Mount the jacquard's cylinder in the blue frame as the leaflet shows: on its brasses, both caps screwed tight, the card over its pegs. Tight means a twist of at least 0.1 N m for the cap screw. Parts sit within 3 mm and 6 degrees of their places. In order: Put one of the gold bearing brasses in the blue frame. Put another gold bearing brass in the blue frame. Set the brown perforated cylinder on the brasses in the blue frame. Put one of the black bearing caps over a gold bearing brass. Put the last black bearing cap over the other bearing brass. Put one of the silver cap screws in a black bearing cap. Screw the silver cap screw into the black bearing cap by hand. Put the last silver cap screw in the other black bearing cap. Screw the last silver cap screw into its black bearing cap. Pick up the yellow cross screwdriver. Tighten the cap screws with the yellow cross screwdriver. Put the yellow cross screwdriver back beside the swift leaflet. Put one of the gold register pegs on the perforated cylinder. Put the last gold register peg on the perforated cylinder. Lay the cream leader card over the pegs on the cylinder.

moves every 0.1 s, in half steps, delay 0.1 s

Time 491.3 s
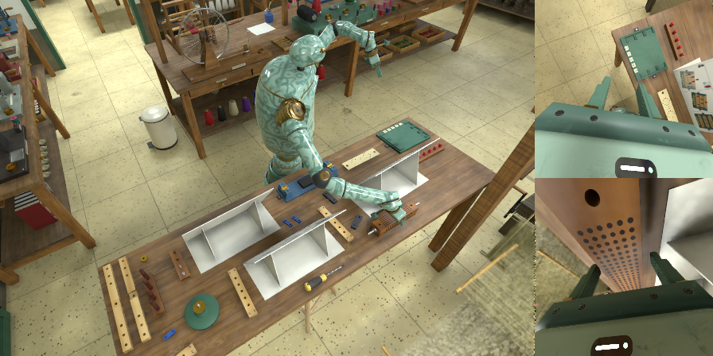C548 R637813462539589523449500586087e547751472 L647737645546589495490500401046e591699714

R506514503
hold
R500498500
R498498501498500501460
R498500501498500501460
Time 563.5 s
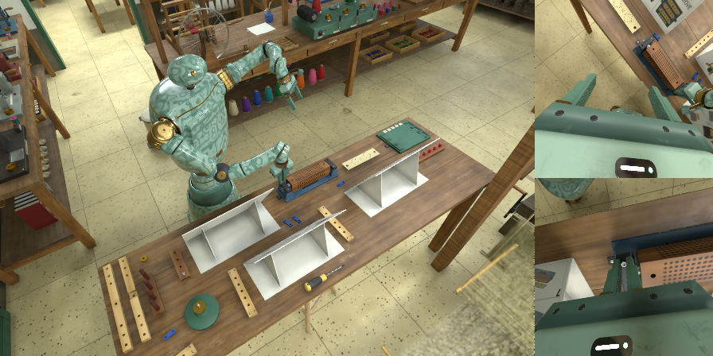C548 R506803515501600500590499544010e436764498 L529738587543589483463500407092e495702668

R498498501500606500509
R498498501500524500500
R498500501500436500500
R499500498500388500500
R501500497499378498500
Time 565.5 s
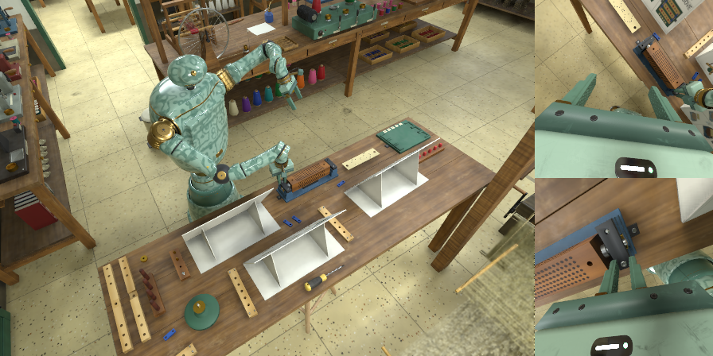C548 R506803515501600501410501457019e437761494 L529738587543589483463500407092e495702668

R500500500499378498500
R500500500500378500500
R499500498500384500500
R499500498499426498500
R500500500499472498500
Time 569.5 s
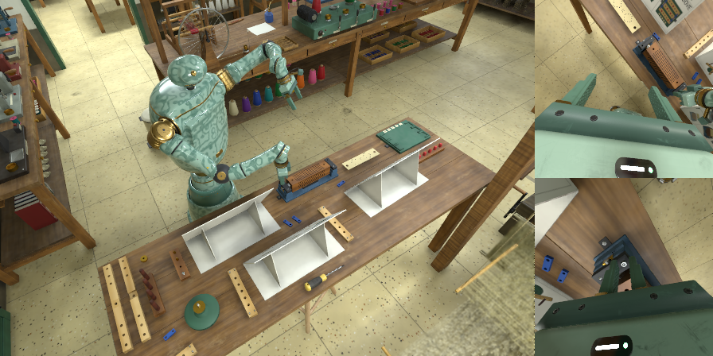C548 R506803515502600501478500598019e436763496 L529738587543589483463500407092e495702668

R500502500498374501500
R499502498500376500500
R498502497500376500500
R499502498499376498500
R500502500499376498500
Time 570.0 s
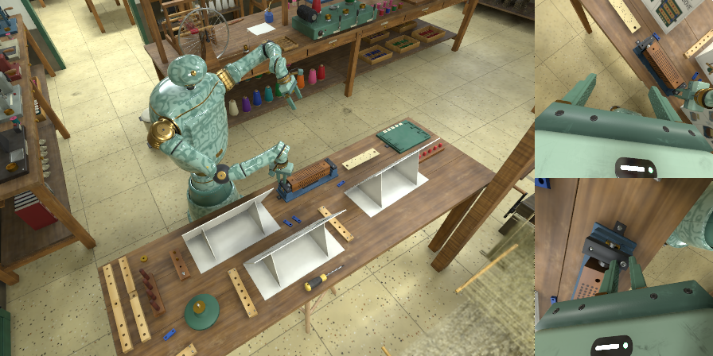C548 R506803515501600501403501523019e437761494 L529738587543589483463500407092e495702668

R500502500499376498500
R499502498500376500500
R499502498499376498500
R501502497499376498500
R502502499499376498500
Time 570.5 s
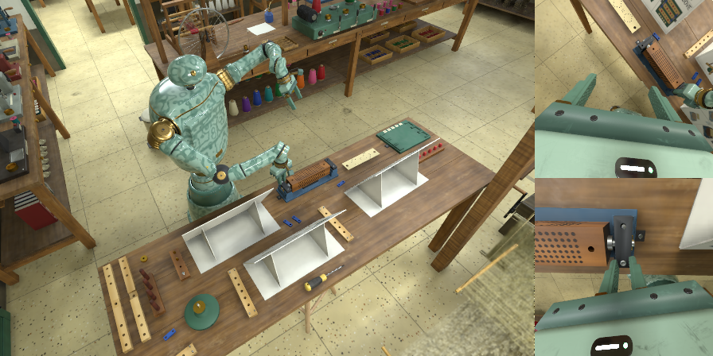C548 R505803515502600501437502423019e437760492 L529738587543588483463500407092e495702668

R502502499500384500500e500500504
R502502499500424500500
hold
hold
hold
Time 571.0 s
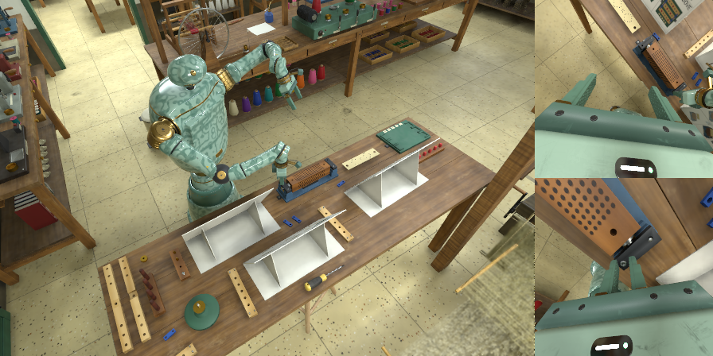C548 R506803515501600501498501400019e437760493 L529738587543588483463500407092e495702668

R501502502500550500481
R501502502502598499500
R498502501500622500500
R498502501500626500500
R498502501500626500500
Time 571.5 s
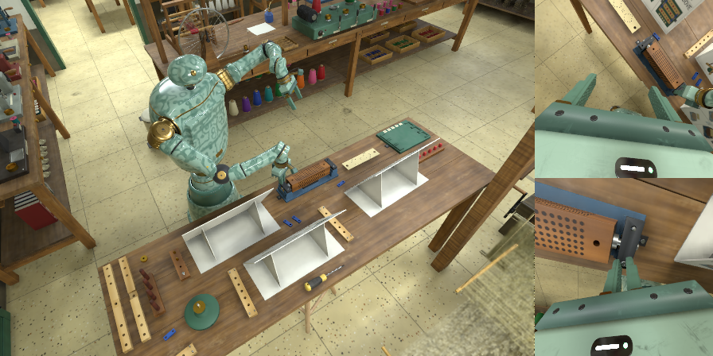C548 R506803515501600501437501422010e437760493 L529738587543589483463500407092e495702668

R498502501502620499500
R498502501502594499500
R498502501500564500500
R498502501500546500500
R500500500500498500500
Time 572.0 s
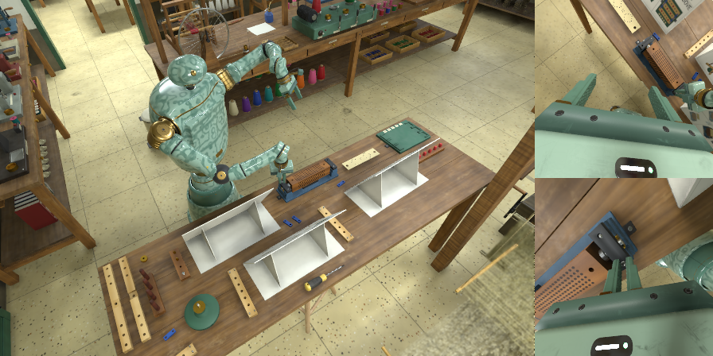C548 R506803515502600500400502493010e436760493 L529738587543589483463500407092e495702668

hold
hold
hold
hold
R500500500500544500500
R500500500500588500500
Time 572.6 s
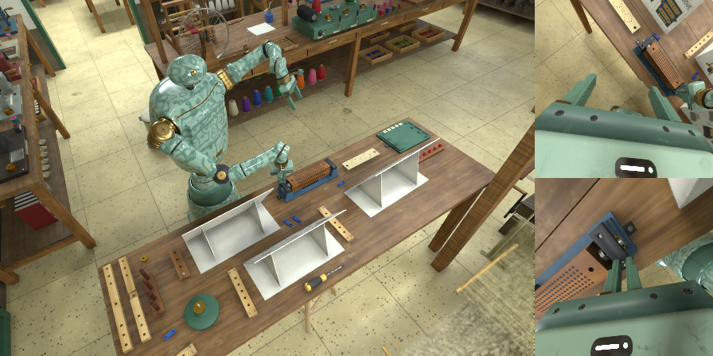C548 R506803515502600501400502491010e437760493 L529738587543589483463500407092e495702668

R500500500502608499500
R500500500502608499500
R500500500502610499500
R500500500500610500500
R500500500500608500500
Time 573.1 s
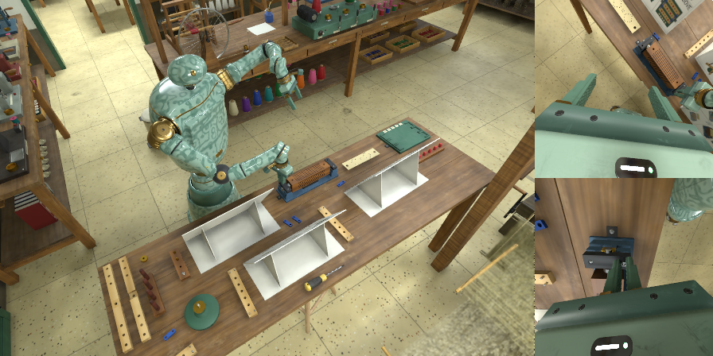C548 R506803515502600501435501576009e436761493 L529738587543589483463500407092e495702668

R500498500500608500500
R500498500502608499500
R500498500502608499500
R500498500502608499500
R500498500500602500500
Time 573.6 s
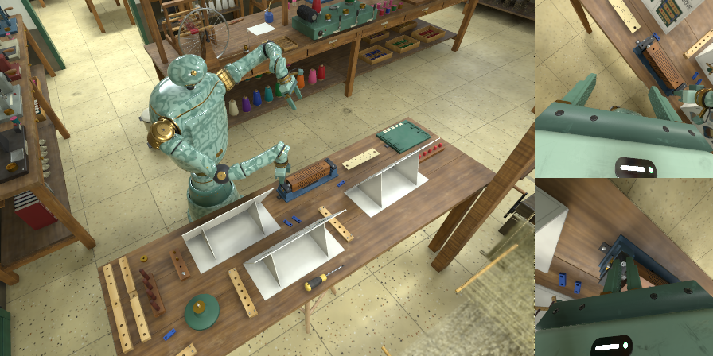C548 R506803515502600501526499596010e436762494 L529738587543589483463500407092e495702668

R498500501500566500500e499506510
R498500501500526500510
R498500501500506500509
hold
hold
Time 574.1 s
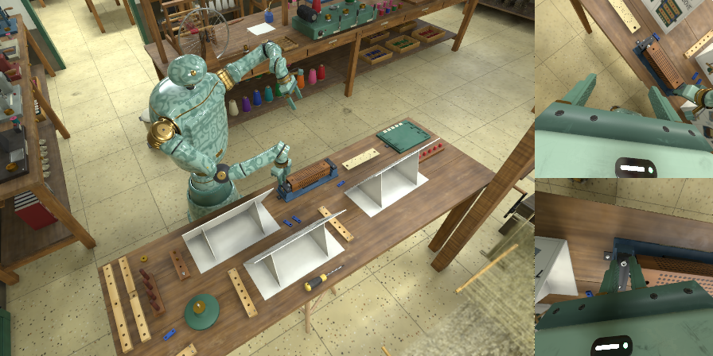C548 R506803515502600500562499579019e436762496 L529738587543589483463500407092e495702668

hold
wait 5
R509474504499496498500
R515450505498490497500
R506446494493478492500
R486458476490466487500
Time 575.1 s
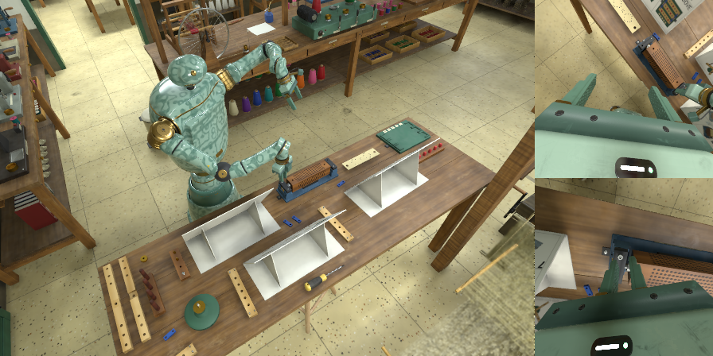C548 R508796515504600499558499582019e438760496 L529738587543589483463500407092e495702668

R452474454489462485500
R423486439490464487500e429528402
R408492433492468491500
R406494434495468491503
R407492436494468490500
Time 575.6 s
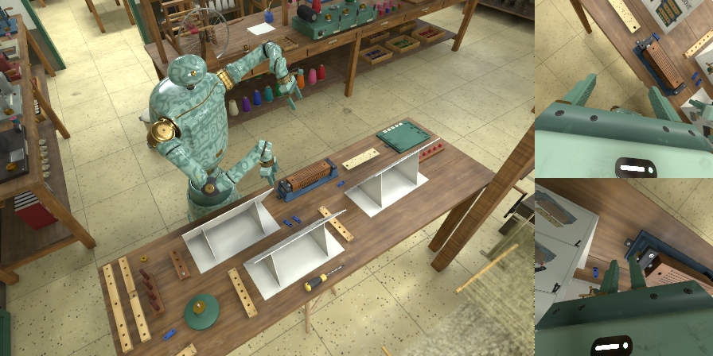C548 R492791502518598493530501595019e425765478 L529738587543589483463500407092e495702668

R406492434492468491500e395522436
R406492434492468491500e391520448
R406492434492468491500e384518456
R408492433492468491500e375512464
R408492433491468489500e369508474
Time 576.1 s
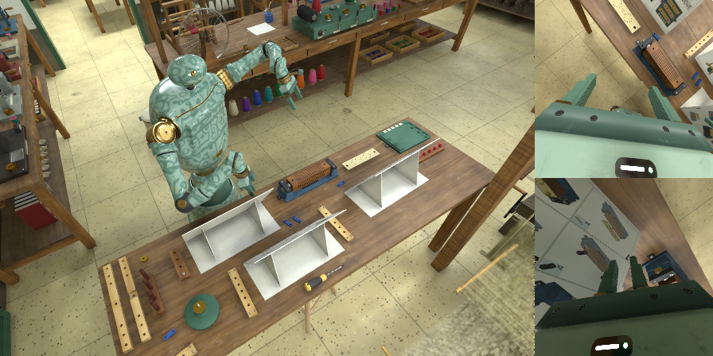C548 R468789485530595493501507600022e397771462 L529738587543589483463500407092e495702668

R409492435493468488500e363500483
R407492436493468488503e359494492
R406490434491468489500e357486505
R408490433491468489500e363484522
R409490435491468489500e372490542
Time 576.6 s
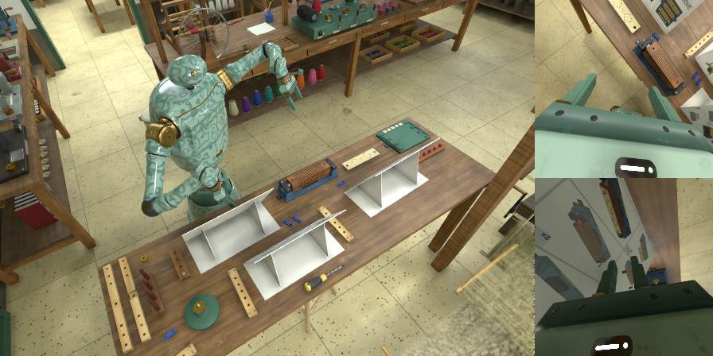C548 R444786468542591497474516595025e361771459 L529738587543589483463500407092e495702668

R409492435493468488500e391502559
R409492435491468489500e413512569
R406492434490470487500e433514572
R406490434490470487500e450510561
R404492435491470489500e463504547
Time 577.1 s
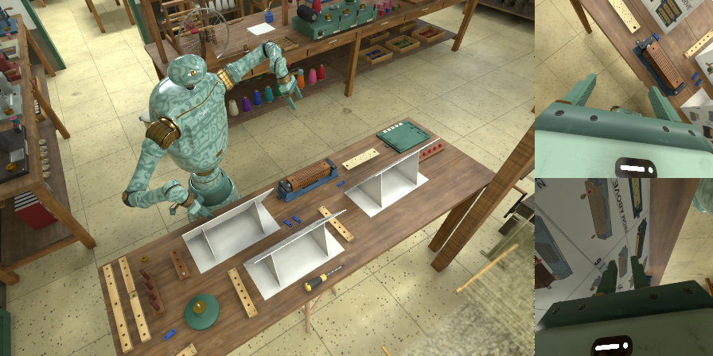C548 R421784452552585503450527582025e335771474 L529738587543589483463500407092e495702668

R406492434491468489500e471498531
R404492435493468488503e477492516
R404492435493468488500e480486505
R407494436493468488500e484480493
R413500430490464487500e493476476
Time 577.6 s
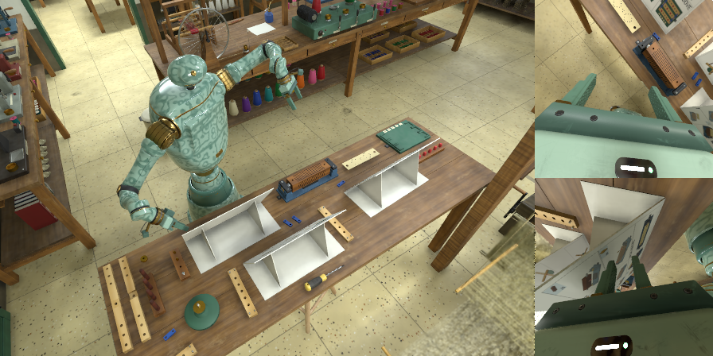C548 R397781435559580513432539562028e328771481 L529738587543589483463500407092e495702668

R425512423489460490500e505474458
R452536417485456511500e525466432
R478558415482454536500e545460414
R509572423481458551500e565468416
R530576432480462553500e582484427
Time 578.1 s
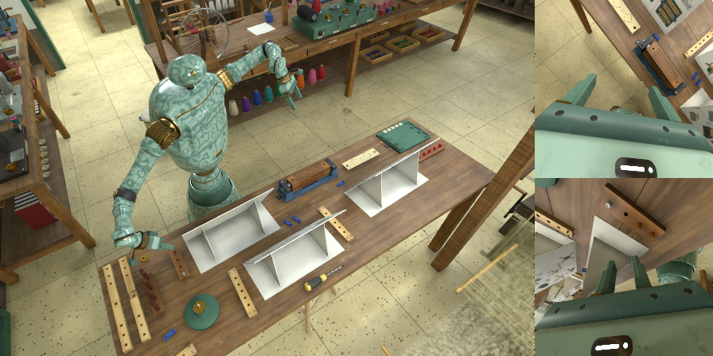C548 R384789415543587525411536527028e332762468 L529738587543588483463500407092e495702668

R540574437479466552500
R541564444480472544500
R531544459484480532500
R520526475489488520500
R509512488
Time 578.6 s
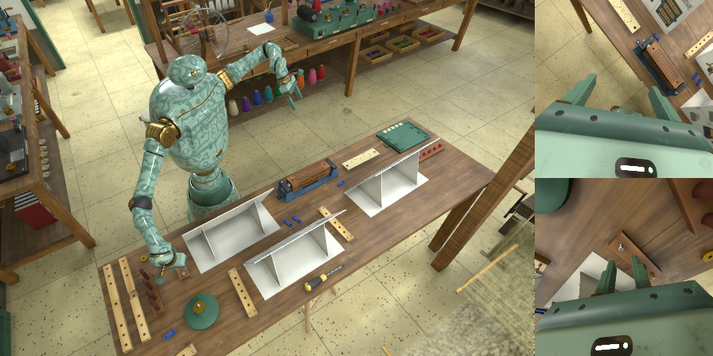C548 R394805402502598518400502500028e353761454 L529738587543589483463501407092e495702668

R504504495498498504500
R500500500498500501500
hold
hold
hold
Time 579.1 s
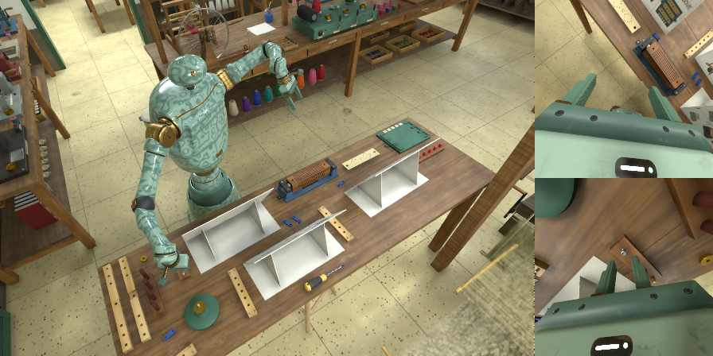C548 R394806401499599515400499499028e356761453 L529738587543589483463500407092e495702668

R500524500
R498546501502502499500
R498548504
R499532503e510518513
R499516503e506514510
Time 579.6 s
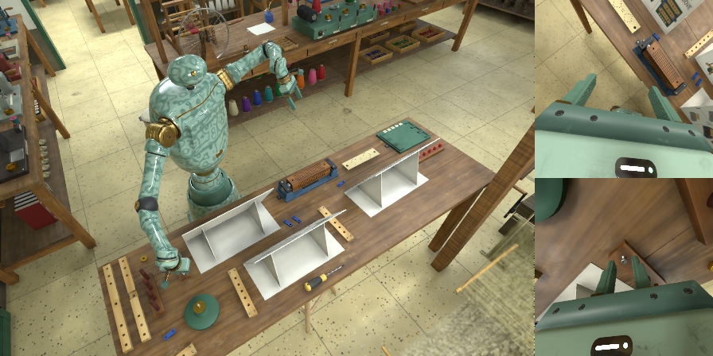C548 R394814401500599517400500500028e358764455 L529738587543589483463500407092e495702668

hold
hold
hold
R500500500500500500479
hold
hold
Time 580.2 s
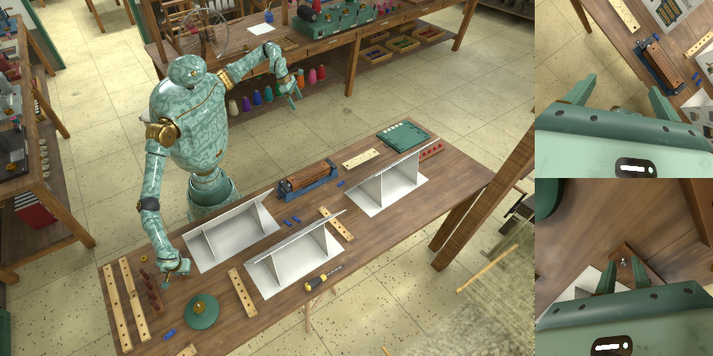C548 R394815401500599516400500500014e359766456 L529738587543589483463500407092e495702668

hold
hold
R498498501500500500497
hold
hold
R500500500
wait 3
R500482500
R500464500
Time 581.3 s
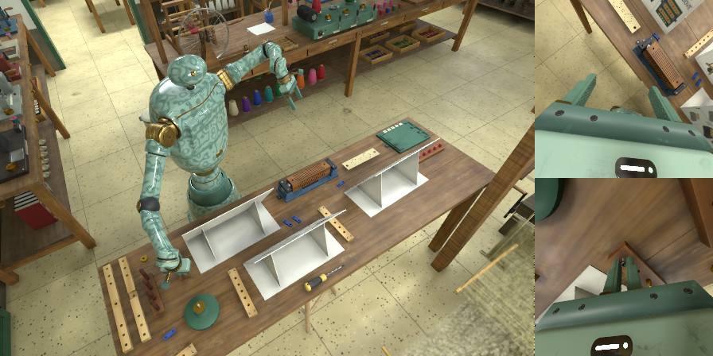C548 R394815401500599516400500500010e359766456 L529738587543589483463500407092e495702668

R501452490
R503448477500500500500
R506436459
R508424447
R507412449e526428457
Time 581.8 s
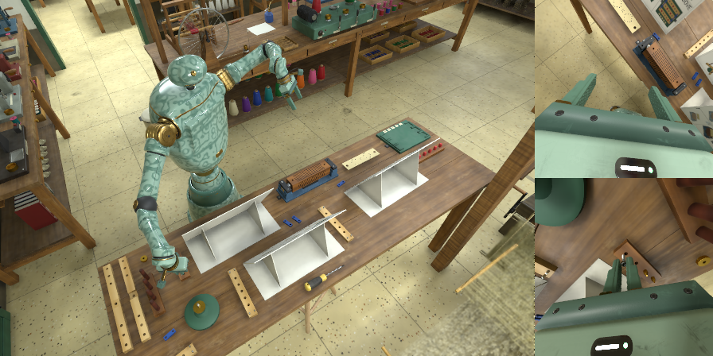C548 R395801395500599516400500500010e360759450 L529738587543589483463501407092e495702668

R507404464e504418463
R499402494497502499500e463418476
R492408526e436426489
R489422548
R489436557503500498500
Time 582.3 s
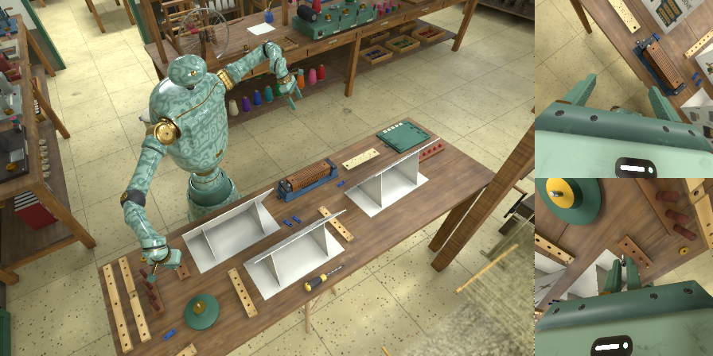C548 R395777392500599514400500500010e356739443 L529738587543589483463501407092e495702668

R492456546
R497474530
R500488516
hold
hold
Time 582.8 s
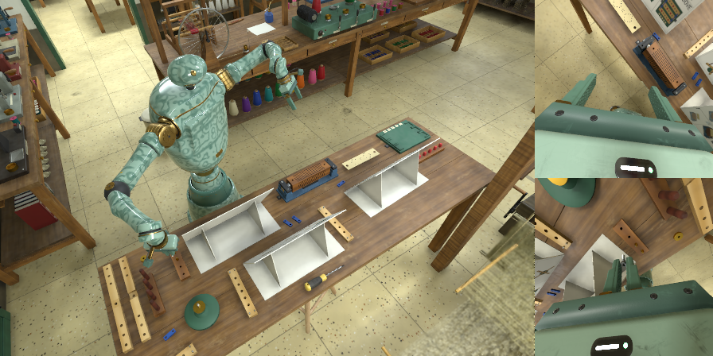C548 R394769401500599516400500500010e345728444 L529738587543589483463500407092e495702668

hold
B501501501
B504502503
B508505507
B513508511
B517511515
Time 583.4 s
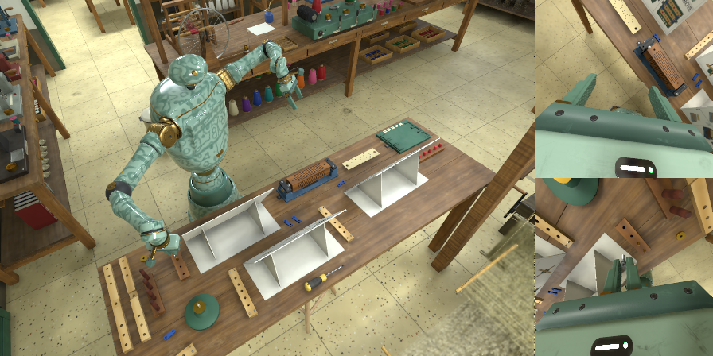C548 R398769401500599516400501499010e348727444 L530738589544588484464501407092e496702669

B521513519
B524515522
B526516523
B529518525
B530519526
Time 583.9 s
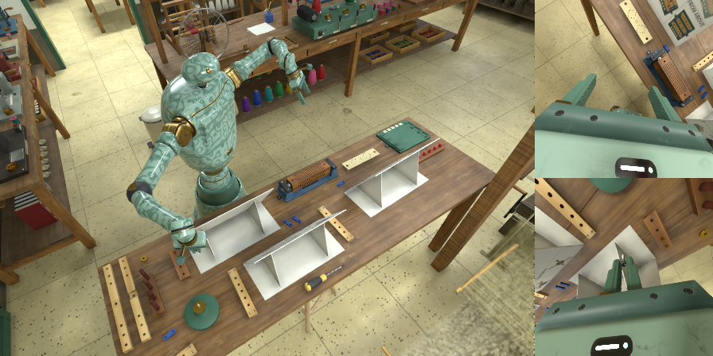C548 R423769403499599516400500492010e370727442 L543738599545589487470501404092e502702677

B531520527
B530519527
B529518526
B528518525
B526516523
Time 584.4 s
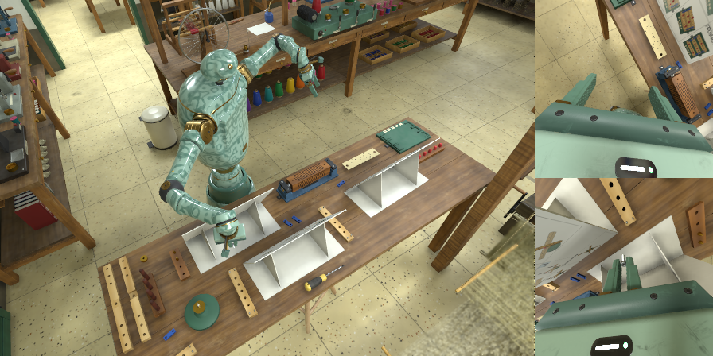C548 R458769408497599516402500483010e402727442 L558738615546589491480500402092e510702689

B523514520
B519512517
B515510513
B511507510
B507504506
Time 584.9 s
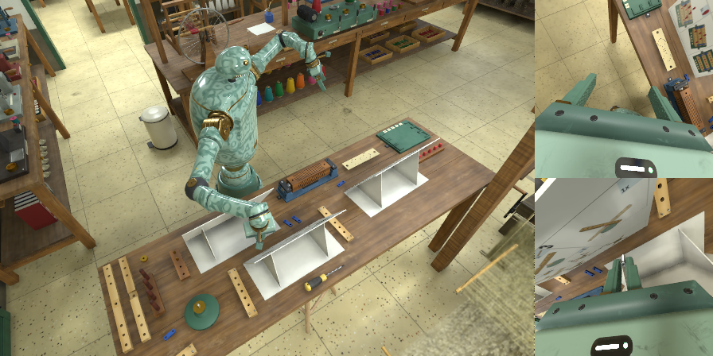C548 R482769414496599515403500476010e424727444 L568738627546589494486500401092e516702697

hold
hold
hold
hold
hold
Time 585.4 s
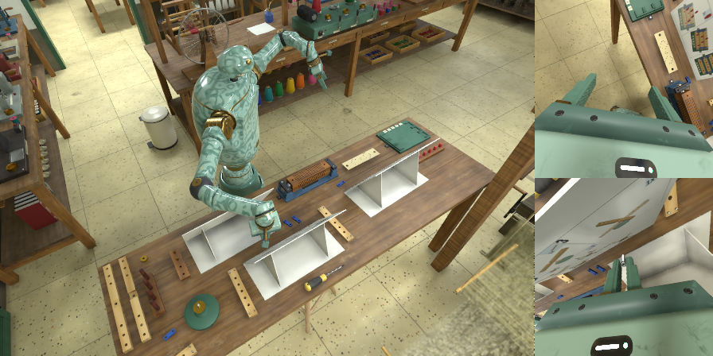C548 R486769415496599515403500475010e427727445 L570738629546589495488500401092e516702699

R512474521500498500500
R525452543
R541446566500496500500
R551458584502494499500
R559474593502494499500e533506497
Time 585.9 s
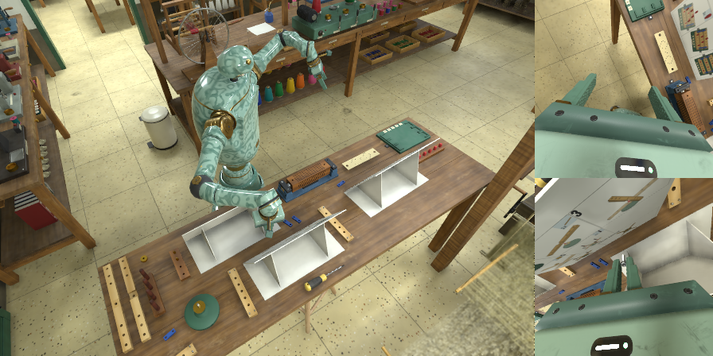C548 R491762423496599515404500474010e429725444 L570738629546588495488501401092e516702699

R560490599503494501500e540504497
R561498601503494501500e546508499
R562498603502494499500e551508500
R562498603502494499500e559506502
R560498599500494500500e566506506
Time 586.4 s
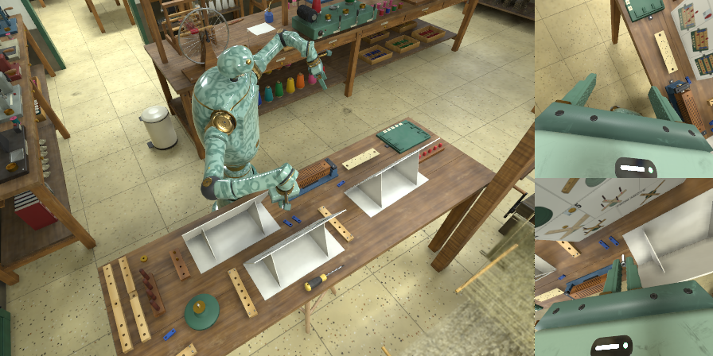C548 R506759448495599515405500468010e440727444 L570738629546589495488501401092e516702699

R560500599500496500500e570502508
R561500601502496499500
R561498601502494499500
R560498599502494499500
R560500599500494500500
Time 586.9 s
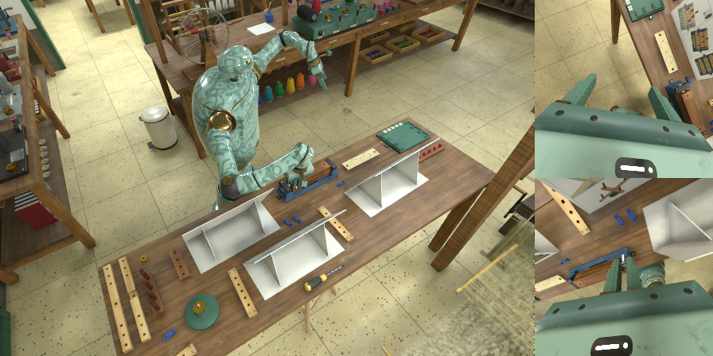C548 R521759474494599515407500464010e459728447 L570738629546589495488501401092e516702699

R560500599
R560500599501496497500
R560500599501494497500
R558500600
R560500599502494499500e580508567
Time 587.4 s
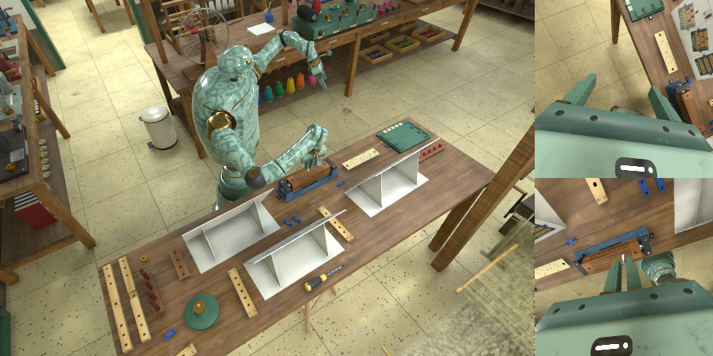C548 R537759500493599514409499460010e482729458 L570738629546589495488501401092e516702699

R559508597502494499500e575514572
R559518597501494497500e572518580
R557532594499496498500e562526582
R552546590501494497500e552536585
R547560581501494497500e539548584
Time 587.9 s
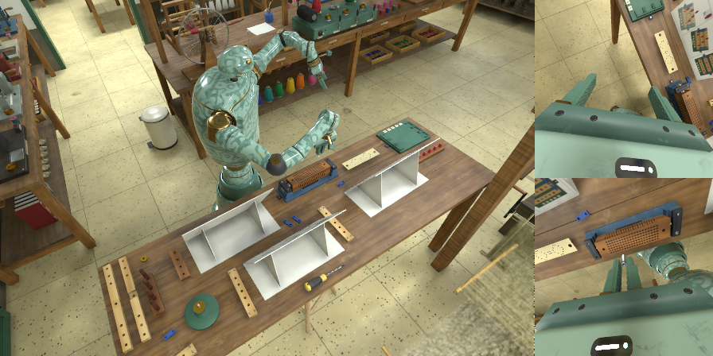C548 R552762525492599514411499455010e501731477 L570738629546589495488501401092e516702699

R543572574501494497500
R539586567
R538590561501496497500
R534590554501494497500
R528580548501494497500
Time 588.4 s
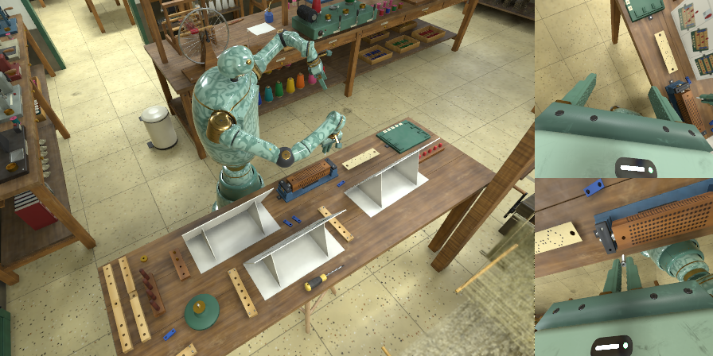C548 R564781544491599514413499451010e509744499 L570738629546589495488501401092e516702699

R520560535
R512536521
R507516508
hold
R499502498
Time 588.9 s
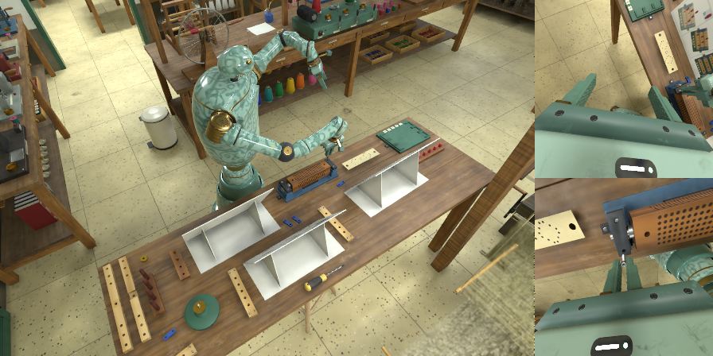C548 R569794553491599514414500449010e510749512 L570738629546589495488500401092e516702699

hold
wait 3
R499500498
R498504497499500498500
R495506496
R495508496
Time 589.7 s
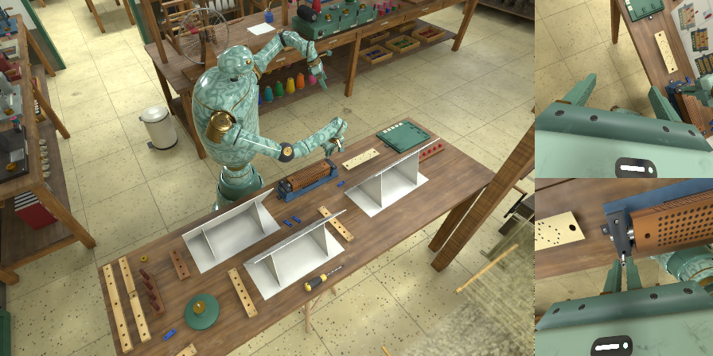C548 R569795552492599514414500449010e509749511 L570738629546589495488500401092e516702699

R497508495
R498510497
R499510498
R500510500
R498510501
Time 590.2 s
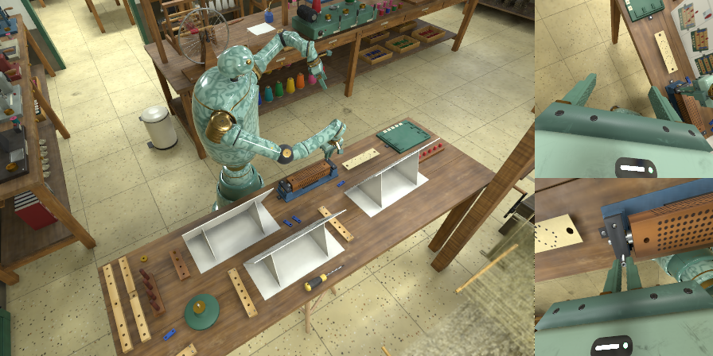C548 R568798551492599514414500449010e509751510 L570738629546589495488500401092e516702699

R498510501
R500510500
R500510500
R500510500
R498508501
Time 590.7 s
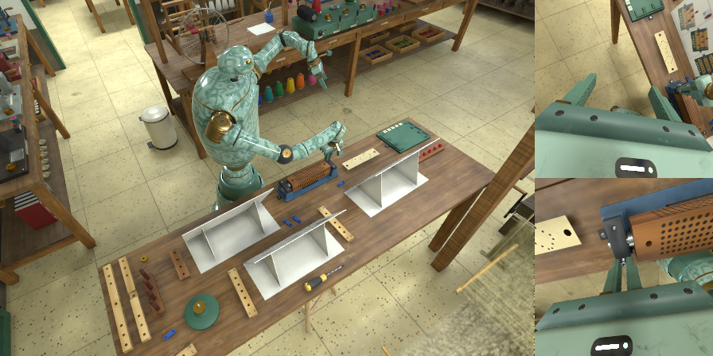C548 R568801552492599514414500449010e508752511 L570738629546589495488500401092e516702699

R498508501
R498510501
R500498500
hold
hold
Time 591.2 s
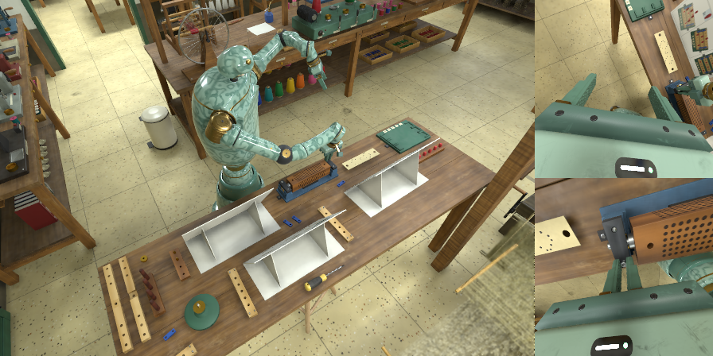C548 R568802552492599514414500449010e508752512 L570738629546589495488500401092e516702699

R500496500
hold
hold
R498498501499546498500
R498500501500592500500
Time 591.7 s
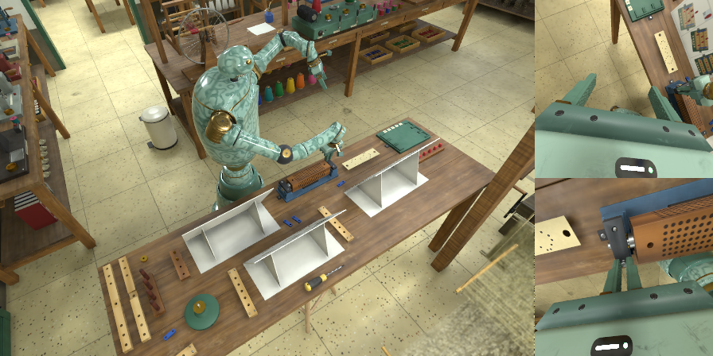C548 R569802552492599514413500451010e508752512 L570738629546589495488500401092e516702699

R498500501500612500500
R500500500501614502500
R498500501501614502500
R498500501502614499500
R498500501500616500500
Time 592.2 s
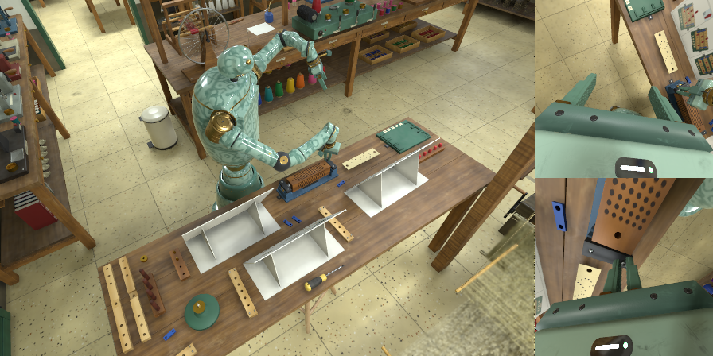C548 R568802552507599515412499547010e505756504 L570738629546589495487500401092e516702699

R498500501501616502500
R498498501503616501500
R498498501502614499500
R498498501502614499500
R498498501503614501500
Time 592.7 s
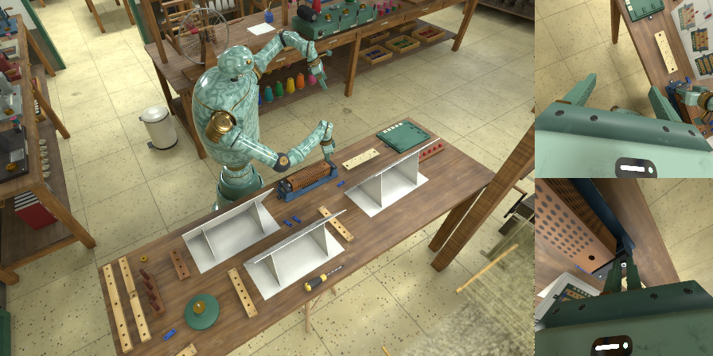C548 R569802551517599502497499600010e504757504 L570738629546589495488500401092e516702699

R498498501503614501500
R498498501501614502500
R498496501502616499500
R498496501502610499500
R498496501502578499500
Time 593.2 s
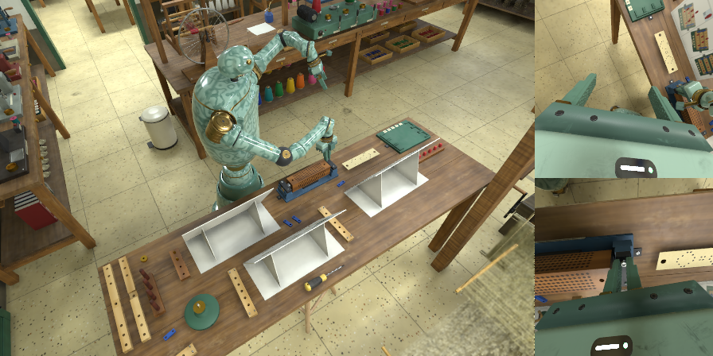C548 R568802552510599489584498554010e507755511 L570738629546589495488500401092e516702699

R498496501500546500500
R498496501499528498500
R498496501500524500500
R498496501500524500500
R498496501500524500500
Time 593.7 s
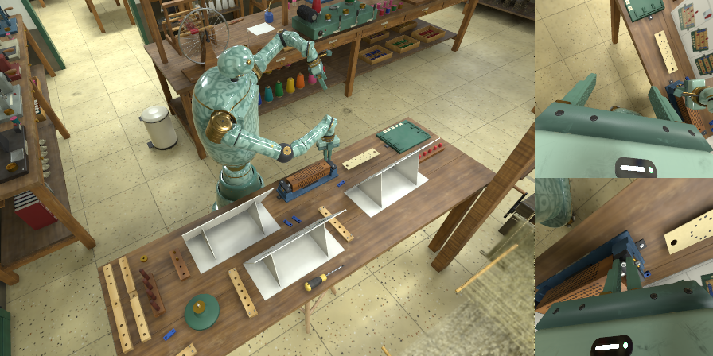C548 R568802552505599486598498519010e508753515 L570738629546589495487500401092e516702699

R499494503501524497500e492520526
R505490509502522496500e476546558
R502490508501520497510e464560593
R498496501500478500509e466550564
R496504498501422502500
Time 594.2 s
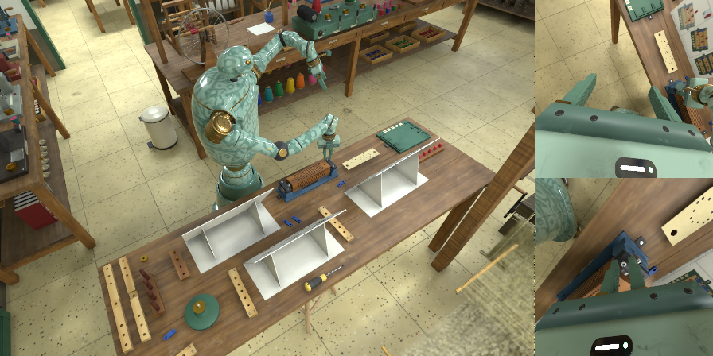C548 R569801552503599487600497501020e504760527 L569738629546589495488501401092e516702699

R497504495501386502500
R498502497501378502500
R499500498502376503500
R500500500502376503500
R500500500502376503500
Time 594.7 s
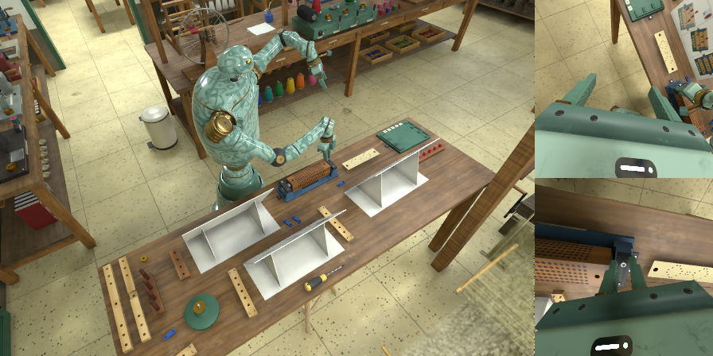C548 R568802552512599495552498586019e501766521 L570738629546589495487500401092e516702699

R499500498500376504500
R499500498499376503500
R500500500499378503500
R500498500498378504500
R499498498497378502500
